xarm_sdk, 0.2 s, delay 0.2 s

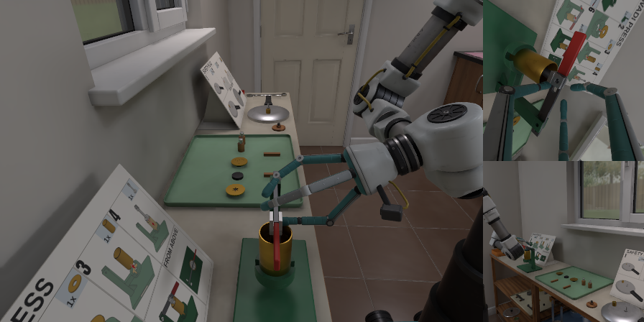R 497 45 206, 89 -7 -45, 44 -13 89, 41, tips 0 -35 199, 20 12 198, -19 12 198. Base. Camera 535 448 525, 2 -87 -50, -100 0 -4
arm.set_servo_cartesian([497.3, 45.2, 205.5, 117.1, -5.1, 83.2])
arm.set_gripper_position(197)
arm.move_thumb(0.0, -34.8, 199.1)
arm.move_index(19.6, 11.8, 197.9)
arm.move_middle(-19.1, 11.6, 197.8)
base.move(0.0, 0.0, 0.0)

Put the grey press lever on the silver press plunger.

arm.set_servo_cartesian([504.9, 44.4, 199.5, 130.4, -4.6, 82.1])
arm.set_gripper_position(287)
arm.move_thumb(0.0, -39.3, 199.7)
arm.move_index(29.6, 16.8, 199.3)
arm.move_middle(-29.3, 16.9, 199.2)
base.move(0.0, 0.1, 0.0)
